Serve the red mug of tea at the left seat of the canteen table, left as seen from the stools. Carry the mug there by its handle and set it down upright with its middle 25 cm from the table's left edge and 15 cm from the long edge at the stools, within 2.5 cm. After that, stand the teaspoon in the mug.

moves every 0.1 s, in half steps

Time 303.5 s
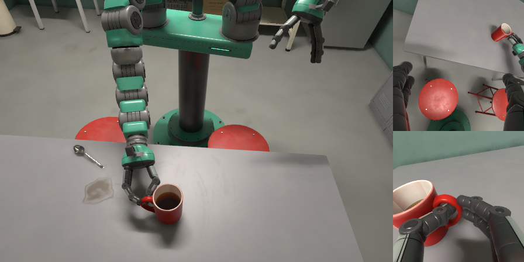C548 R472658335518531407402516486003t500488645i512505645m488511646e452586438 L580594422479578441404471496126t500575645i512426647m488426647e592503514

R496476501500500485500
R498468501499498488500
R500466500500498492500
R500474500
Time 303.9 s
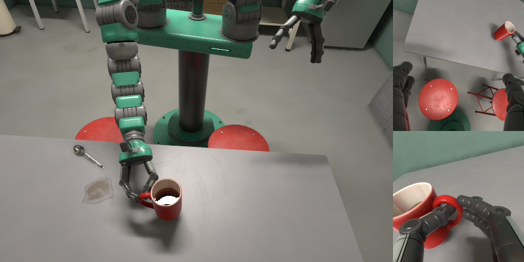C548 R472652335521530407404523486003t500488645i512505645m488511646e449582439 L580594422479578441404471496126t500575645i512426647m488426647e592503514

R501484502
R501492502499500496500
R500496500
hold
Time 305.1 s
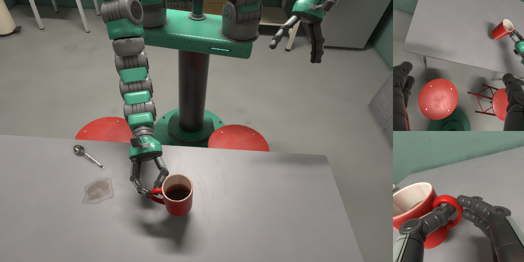C548 R481650337521529407404524486003t500488645i512505645m488511646e454581440 L580594422479578441404471496126t500575645i512426647m488426647e592503514

R578496519
R585496521499498498500e558502514
R592498521
R590498522
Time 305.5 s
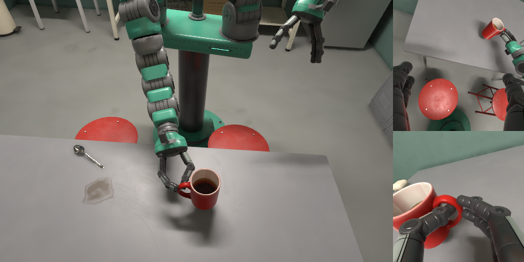C548 R499650341523530407404524484003t500488645i512505645m488511646e467580443 L580594422479578441404471496126t500575645i512426647m488426647e592503514

R590496524499498498500
R590496524
R590496522499498496500
R590498522
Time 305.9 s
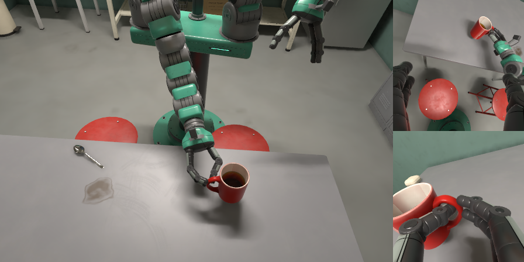C548 R517650346524530407404524483003t500488645i512505645m488511646e482580445 L580594422479578441404471496126t500575645i512426647m488426647e592503514

R590498524499498498500
R588498524
R583502522
R572508519499498498500
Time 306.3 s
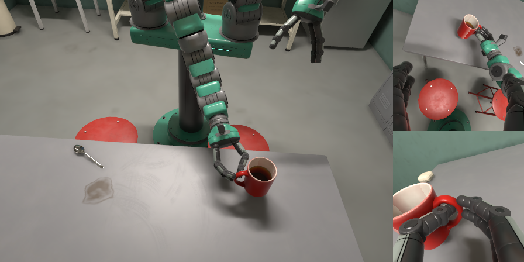C548 R538650351525529408405524482003t500488645i512505645m488511646e499581449 L580594422479578441404471496126t500575645i512426647m488426647e592503514

R545522512500498500500
R519536507501500502500
R506534505501500504500
R501520502499500504500i500486493m500480490
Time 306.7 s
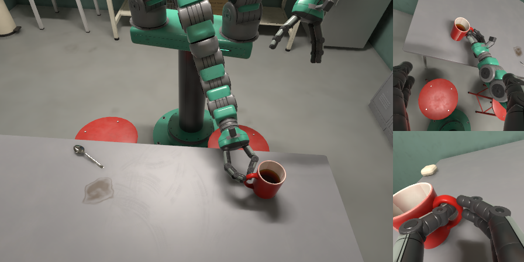C548 R544656353525530408404522481003t500488645i512505645m488511646e506585450 L580594422479578441404471496126t500575645i512426647m488426647e592503514

R500508500500500506500
R500504500500500508500
R500502500500500506500
R500502500501500504500
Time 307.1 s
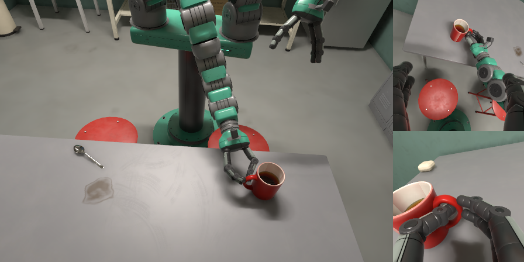C548 R544658352523531408403515481003t500488645i512505645m488511646e508586450 L580594422479578441404471496126t500575645i512426647m488426647e592503514

hold
hold
hold
R500500500498500501500t500511495i500493497m500490496
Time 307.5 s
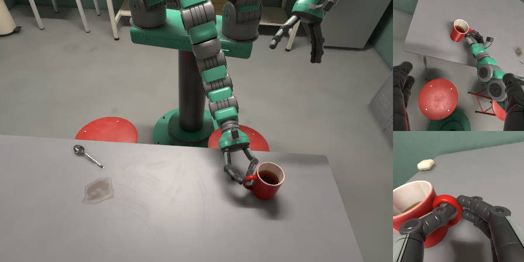C548 R544658353523532408403515481003t500488644i512505645m488511646e508586450 L580594422479578441404471496126t500575645i512426647m488426647e592503514

Rt500501500i500499500m500499500
Rt500499500i500501500m500501500
R500500500502500499500t500498500i500501500m500501500
Rt500498499i500502499m500502499
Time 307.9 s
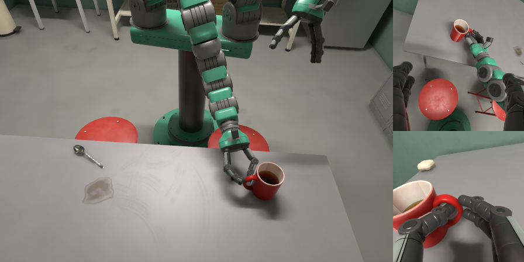C548 R544658352522532408403514481007t500486645i512507646m488513646e508586450 L580594422479578441404471496126t500575645i512426647m488426647e592503514

Rt500498499i500502499m500502499
Rt500496500i500504500m500504500
Rt500496500i500503500m500502500
Rt500498500
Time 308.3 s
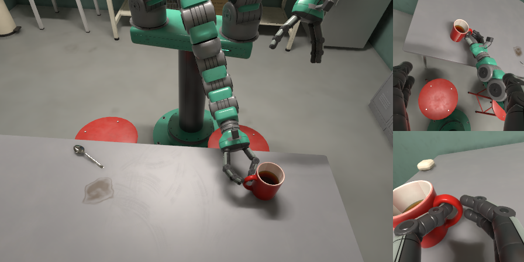C548 R544658353522532408403514481013t500483645i512511646m488516646e508586450 L580594422479578441404471496126t500575645i512426647m488426647e592503514

Ri500505500m500501500
hold
Rt500500501
hold
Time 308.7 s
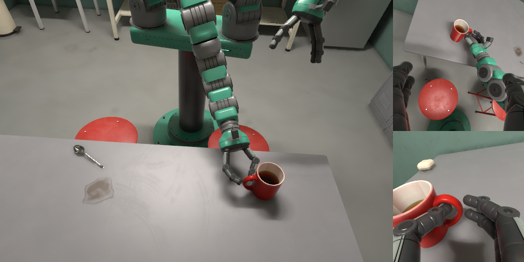C548 R544658353522532408403514481016t500482644i512515646m488516646e508586450 L580594422479578441404471496126t500575645i512426647m488426647e592503514

hold
R500500508
R499500519
R495498533i500501500
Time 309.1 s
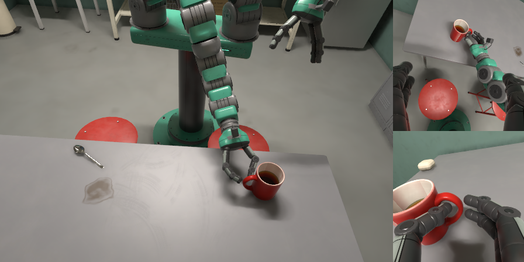C548 R544658354522532408403514481017t500482645i512516646m488517646e508585451 L580594422479578441404471496126t500575645i512426647m488426647e592503514

R494492545500500500500i500501501m500501501
R493478546i500502501
R491474542t500499500
R493476527
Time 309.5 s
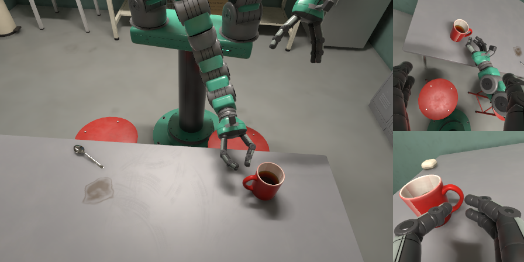C548 R543654364522532408403514481018t500482645i512517647m488518647e502579454 L580594422478578441405471496126t500575645i512426647m488426647e592503514

R496484516
hold
R499500502
hold
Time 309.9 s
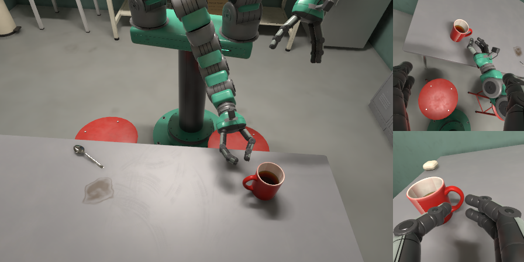C548 R542652367522532408403514481019t500481645i512517647m488518647e501577455 L580594422479578441404471496126t500575645i512426647m488426647e592503514

hold
R495490497503500503500
R487476498509500504500
R476458495518502503500
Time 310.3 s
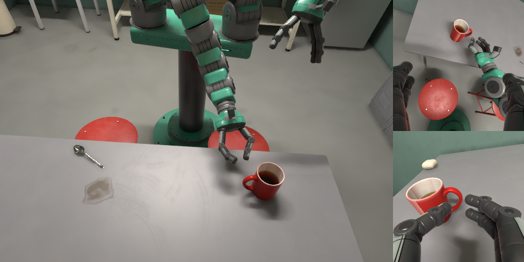C548 R541650367522535409403513482019t500481645i512517647m488518647e499574455 L580594422479578441404471496126t500575645i512426647m488426647e592503514

R467440493524500505500
R462434492529500506500
R465436494529500506500
R474450495523498506500
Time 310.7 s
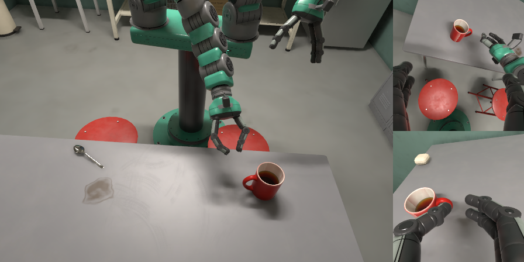C548 R533637365519552417402512485019t500481645i512517647m488518647e492554456 L580594422479578441404471496126t500575645i512426647m488426647e592503514

R485470498516498504500
R494486500
hold
hold
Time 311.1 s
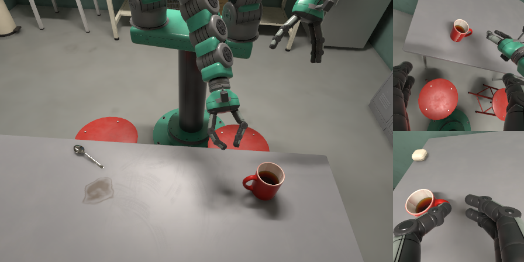C548 R531633365519558421402512485019t500481645i512517647m488518647e493547457 L580594422479578441404471496126t500575645i512426647m488426647e592503514

hold
hold
Rt500492503i500508502m500508502
Rt500476506i500525505m500525505
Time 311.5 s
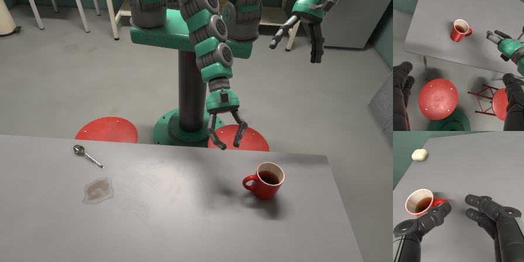C548 R531633365519558421402512485022t500480646i512519647m488519647e493547457 L580594422479578441404471496126t500575645i512426647m488426647e592503514

Rt500459504i500544503m500544503
Rt500456498i500547498m500546498
Ri500534495m500533495
Rt500482495m500517495
